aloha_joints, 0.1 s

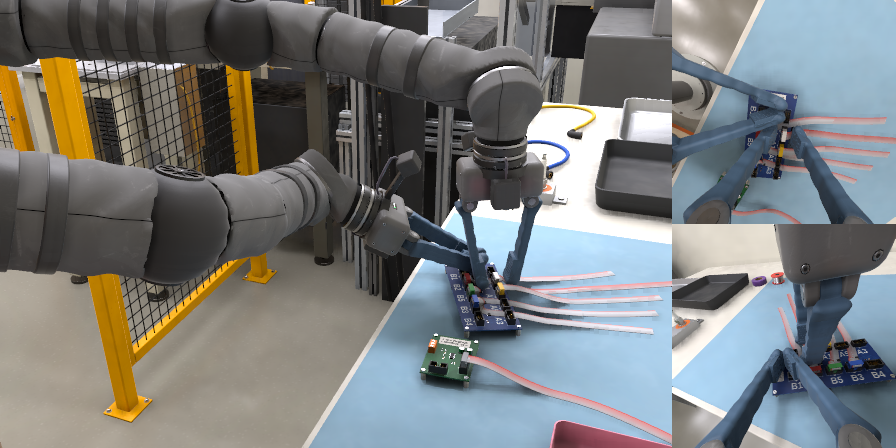R joints 71 -14 -102 57 37 -83 -58, 702 167 29, 88 -2 -47, -2 -100 0, 0. L joints 87 6 -105 34 -107 92 -91, 721 127 30, 4 0 -100, 100 -2 4, 22. Camera 497 -659 505, 2 90 -44, 100 -4 -3
[1.516, 0.107, -1.829, 0.594, -1.876, 1.599, -1.587, 0.18, 1.242, -0.240, -1.789, 0.991, 0.646, -1.446, -1.013, 0.00]

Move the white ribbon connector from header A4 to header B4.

[1.510, 0.104, -1.829, 0.588, -1.876, 1.595, -1.588, 0.00, 1.223, -0.247, -1.803, 0.959, 0.652, -1.410, -1.023, 0.00]
